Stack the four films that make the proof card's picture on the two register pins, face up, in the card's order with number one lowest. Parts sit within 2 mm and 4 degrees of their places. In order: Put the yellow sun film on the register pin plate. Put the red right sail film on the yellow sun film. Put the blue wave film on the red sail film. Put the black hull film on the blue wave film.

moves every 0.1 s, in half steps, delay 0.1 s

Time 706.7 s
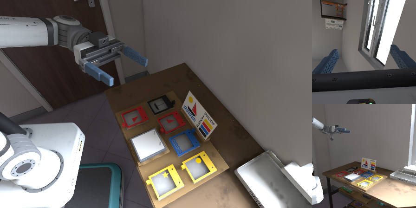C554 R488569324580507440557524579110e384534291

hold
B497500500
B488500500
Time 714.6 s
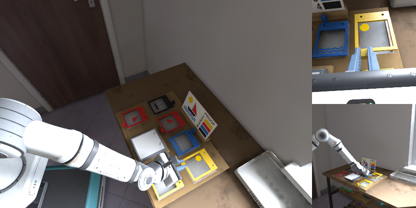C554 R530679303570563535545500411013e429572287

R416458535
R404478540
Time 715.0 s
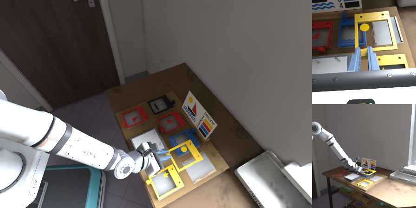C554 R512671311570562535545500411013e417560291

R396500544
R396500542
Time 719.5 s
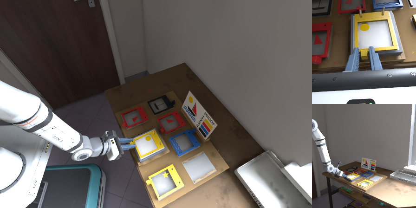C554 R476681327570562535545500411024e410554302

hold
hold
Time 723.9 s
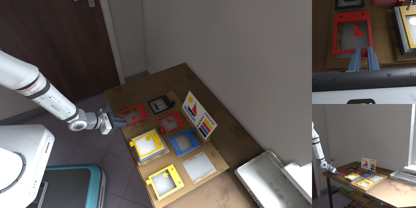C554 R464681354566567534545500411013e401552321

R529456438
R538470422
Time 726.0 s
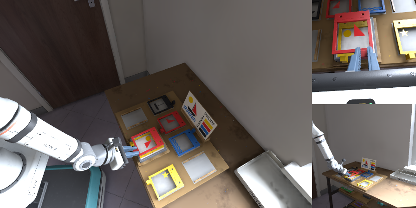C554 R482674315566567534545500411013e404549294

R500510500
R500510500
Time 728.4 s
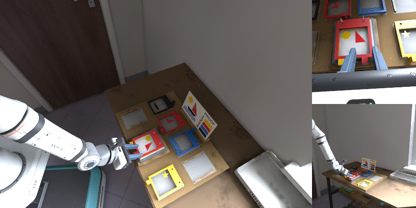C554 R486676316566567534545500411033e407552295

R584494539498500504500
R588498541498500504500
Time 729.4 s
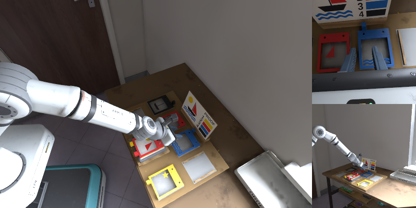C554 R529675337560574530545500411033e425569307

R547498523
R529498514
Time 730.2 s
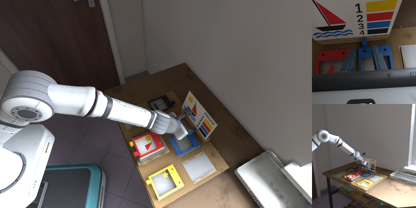C554 R539676342559575530545500411033e430576310

R527540512
R533546514500498500500
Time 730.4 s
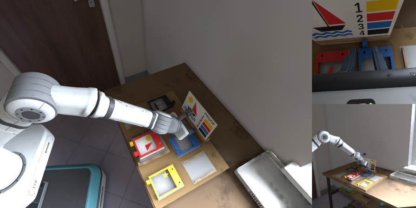C554 R541678343558576530545500411033e432579310

R531542514
R525532513
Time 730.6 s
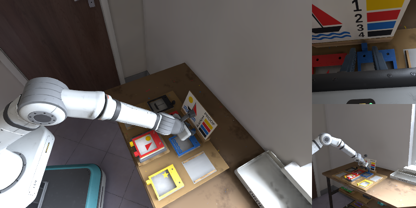C554 R544683344558576530546500411033e435584311

R515518509
R506508504
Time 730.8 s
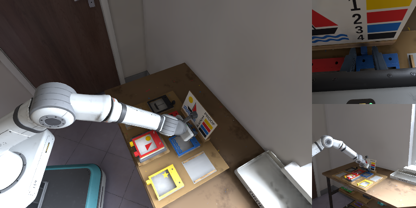C554 R547687346558576530546500411033e438588312

hold
hold
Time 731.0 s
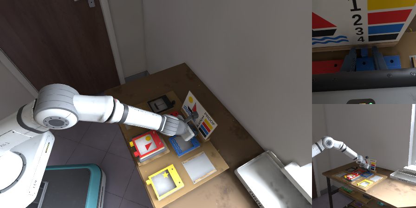C554 R548688346558576530546500411033e438590312

hold
R500498500500500500467
hold
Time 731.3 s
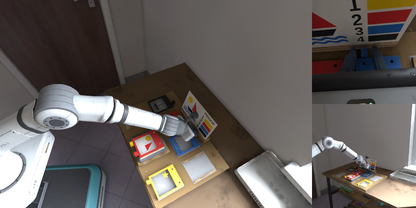C554 R548688346558576530546500411033e438590312

hold
hold
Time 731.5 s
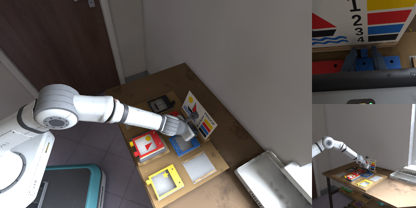C554 R548688346558576530546500411026e438590312

hold
hold
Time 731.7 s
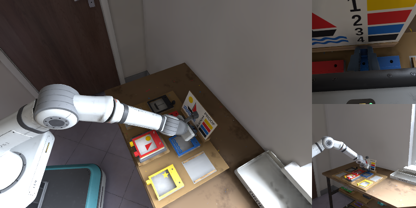C554 R548688346558576530546500411013e438590312

hold
hold
R498482500
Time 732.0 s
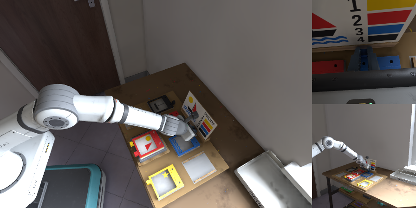C554 R548688346558576530546500411013e438590312

R498464500
R494444500
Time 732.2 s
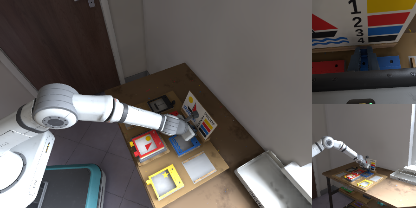C554 R548686346558576530546500411013e438589312

R488436499
R468440498
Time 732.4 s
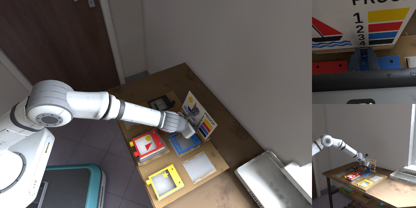C554 R547680346558576530546500411013e436586312

R446452495
R421470492
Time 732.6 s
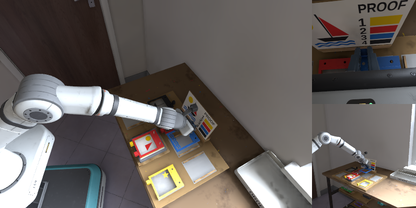C554 R543674346558575530546500411013e433580311

R407486489
R405498489
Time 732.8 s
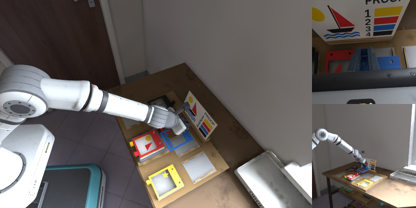C554 R535671345558575530546500411013e428573311

R411502491
R413504491
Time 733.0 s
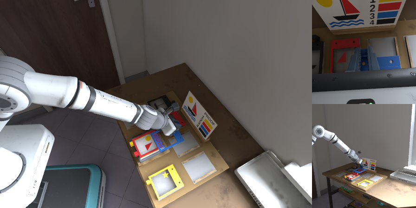C554 R525670344559575530546500411013e422566310

R415502491
R425502492
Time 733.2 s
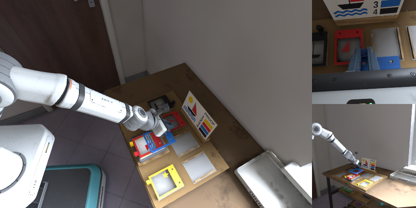C554 R516670343559575530546500411013e417562310

R442502495
R464506498
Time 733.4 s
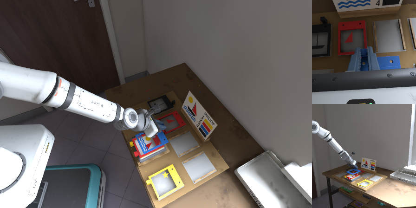C554 R509670342559575530546500411013e413558309

R484508499
R496510500
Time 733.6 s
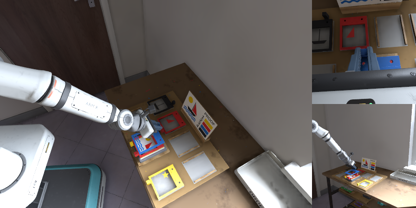C554 R506671342559575530546500411013e411556309

hold
hold
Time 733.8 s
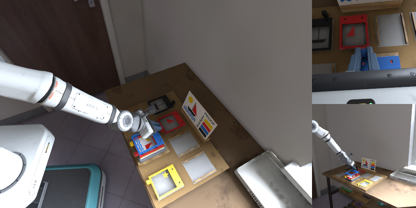C554 R505672342559575530546500411013e411556309

hold
R502502500
R502506498
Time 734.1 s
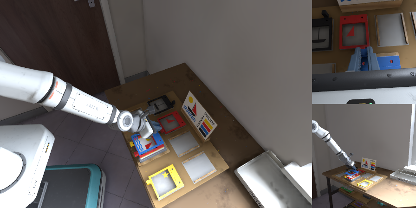C554 R505672342559575530546500411013e412556309

R500510498500502498500
R500510498
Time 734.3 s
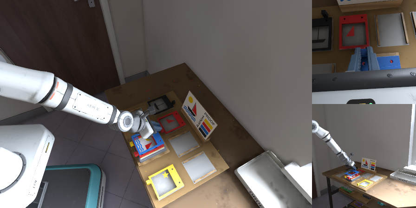C554 R506673342559575530546500411013e412557309

R500510500
R500510500
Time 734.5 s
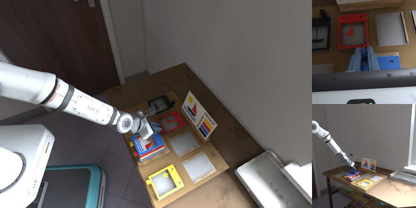C554 R506674342560574530545500411013e413557310

R500512500
R498512500
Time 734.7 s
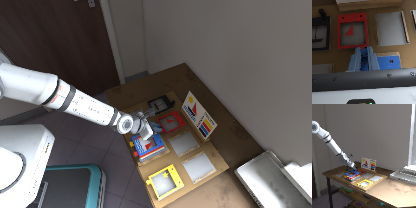C554 R506675342560574530545500411013e413558310

R498512500
R500512500
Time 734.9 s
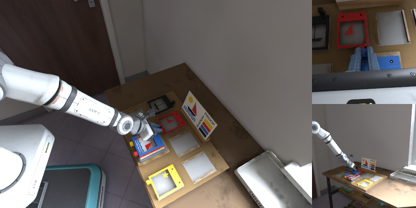C554 R506676342560574530545500411013e414559310

R500512500
R500510500
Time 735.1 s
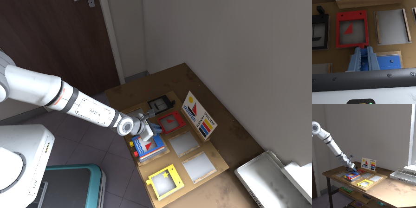C554 R506677342560574530545500411013e415559310

R500508500
hold
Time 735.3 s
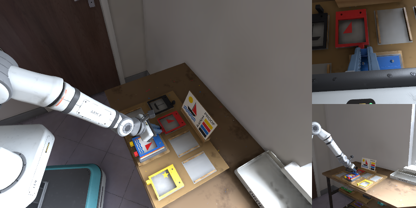C554 R506679342560574530545500411013e416560310

R500502500500500500500
hold
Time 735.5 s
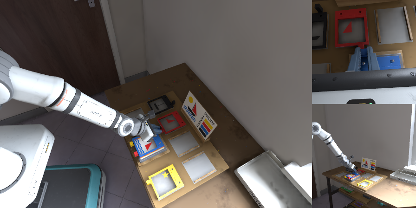C554 R506679342559575530545500411013e416560310

hold
R500500500500500500520
hold
